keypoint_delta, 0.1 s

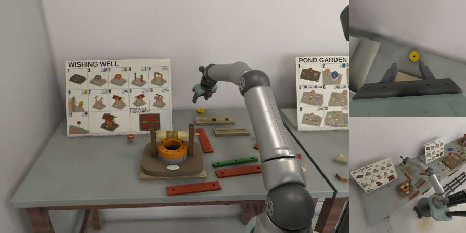R 129 607 1290, -17 84 52, 91 -7 41, 60. Camera 1611, 0 48 88, 100 1 0

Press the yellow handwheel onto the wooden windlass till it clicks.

R511533525496491515501498503
